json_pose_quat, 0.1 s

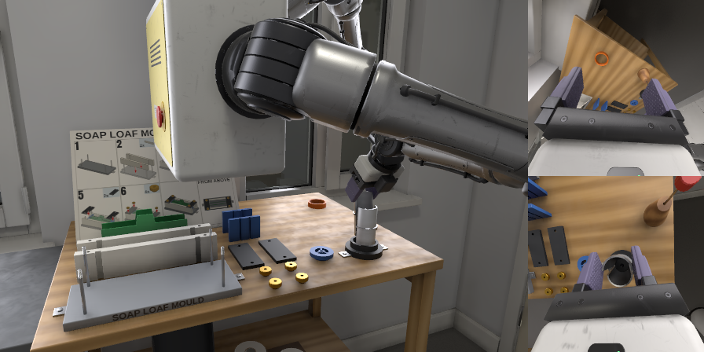R 357 10 143, -2 60 -80, 100 3 0, 46. L 533 320 277, 0 0 -100, 36 -93 0, 94. Base. Camera -162 -673 387, 36 90 -24, 93 -37 0
{"right": {"position": [0.357, 0.010, 0.143], "rotation": [0.229, -0.659, -0.682, -0.219], "gripper": 0.046}, "left": {"position": [0.533, 0.320, 0.277], "rotation": [0.000, 0.983, 0.183, 0.000], "gripper": 0.094}, "base": [0.000, 0.000, 0.000]}

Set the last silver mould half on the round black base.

{"right": {"position": [0.358, 0.007, 0.139], "rotation": [0.231, -0.651, -0.690, -0.216], "gripper": 0.036}}
